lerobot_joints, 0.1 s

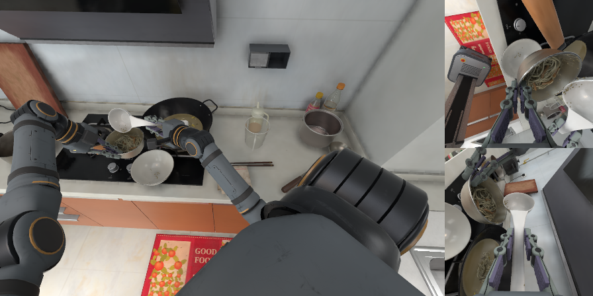R joints -2 4 116 22 -36 93, 618 -181 1120, 96 21 -20, 26 -30 92, 20. L joints 65 -16 29 18 -93 -129, 640 -37 1055, -9 -40 -91, 60 -75 28, 2. Torso joints 843. Camera 112 -52 1570, 46 -42 -79, -67 -74 0
{"right_j1.pos": -2.2, "right_j2.pos": 3.6, "right_j3.pos": 115.6, "right_j4.pos": 21.9, "right_j5.pos": -36.4, "right_j6.pos": 93.4, "right_grip.pos": 18, "left_j1.pos": 64.8, "left_j2.pos": -15.7, "left_j3.pos": 28.9, "left_j4.pos": 17.8, "left_j5.pos": -93.3, "left_j6.pos": -129.0, "left_grip.pos": 2, "t1.pos": 843.0}

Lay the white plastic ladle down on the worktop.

{"right_j1.pos": 2.7, "right_j2.pos": 10.7, "right_j3.pos": 115.9, "right_j4.pos": 24.2, "right_j5.pos": -45.6, "right_j6.pos": 110.5, "right_grip.pos": 0, "left_j1.pos": 64.4, "left_j2.pos": -15.6, "left_j3.pos": 29.6, "left_j4.pos": 17.9, "left_j5.pos": -93.5, "left_j6.pos": -129.0, "left_grip.pos": 0, "t1.pos": 843.1}
